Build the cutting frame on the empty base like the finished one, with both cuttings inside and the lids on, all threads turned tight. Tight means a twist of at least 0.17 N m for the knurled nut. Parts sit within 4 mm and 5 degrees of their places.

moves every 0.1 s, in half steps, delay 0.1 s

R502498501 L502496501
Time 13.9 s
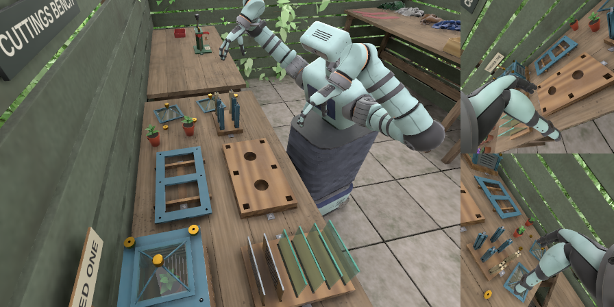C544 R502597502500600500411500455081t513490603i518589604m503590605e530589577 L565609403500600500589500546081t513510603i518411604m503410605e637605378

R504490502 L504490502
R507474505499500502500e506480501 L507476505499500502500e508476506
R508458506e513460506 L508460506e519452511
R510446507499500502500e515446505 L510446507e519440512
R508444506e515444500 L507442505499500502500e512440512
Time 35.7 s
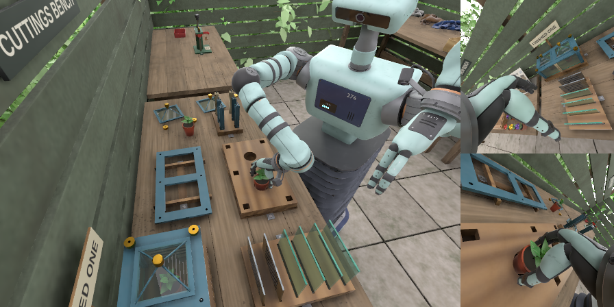C544 R526657380498600501433498574066t513500605i520578606m505579605e512586423 L569578319500600500574500567081t513510603i518411604m503410605e653566324

R501468503
R500448504
R500428504
R497416507t500497500i500503500m500503500
R480422526e488446532
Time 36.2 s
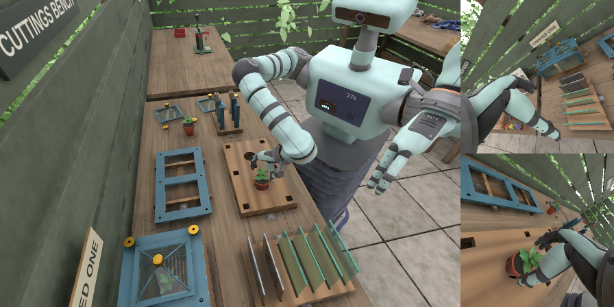C544 R526641381498600501433498574067t513499605i520579606m505579605e513574425 L569578319500600500574500567081t513510603i518411604m503410605e653566324

R460438548e470458550
R444464565e454476565
R434486576e450488576
R431496579e454488580
R431498579e460490583
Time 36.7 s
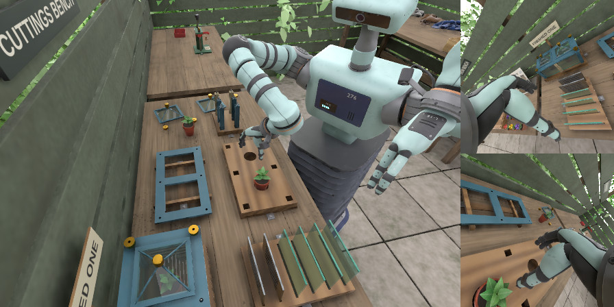C544 R512633396499600500433499574072t513497604i520581606m506581605e501567445 L569578319500600500574500567081t513510603i518411604m503410605e653566324

R433496580
R433496580
R432498577500500500500
R432498577
R431496579
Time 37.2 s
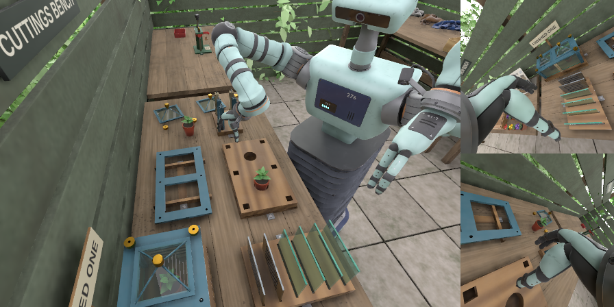C544 R493633417499600500433499574072t513497604i520581606m506581605e493565470 L569578319500600500574500567081t513510603i518411604m503410605e653566324

R431496579
R433496578
R433496578500502500500
R432496577
R432496577
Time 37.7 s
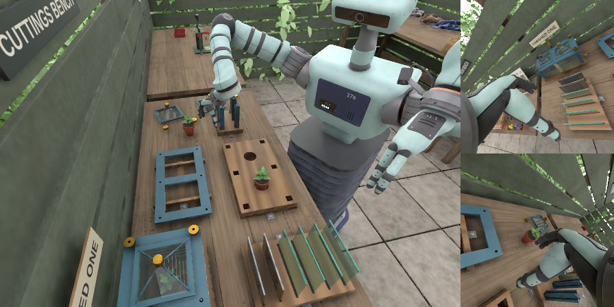C544 R474632439500600499433500575072t513497604i520581606m506581605e495566494 L569578319500600500574500567081t513510603i518411604m503410605e653566324

R433496578
R435496574
R439500570
R448506560
R464518543
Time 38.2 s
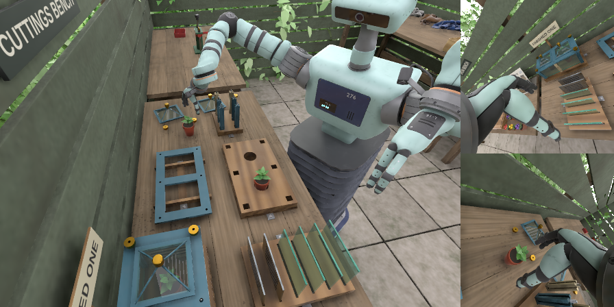C544 R454633460500600500433500575072t513497604i520581606m506581605e499569510 L569578319500600500574500567081t513510603i518411604m503410605e653566324

R477526527
R491526511
R498520504
R502508501500500500500
hold
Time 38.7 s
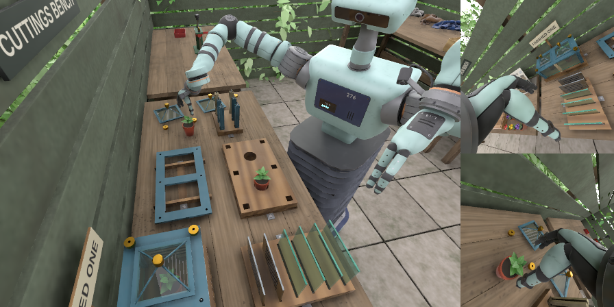C544 R451640464500600500433500575072t513497604i520581606m506581605e498572511 L569578319500600500574500567081t513510603i518411604m503410605e653566324

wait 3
R503496499
hold
hold
R502496501
hold
hold
R500510496
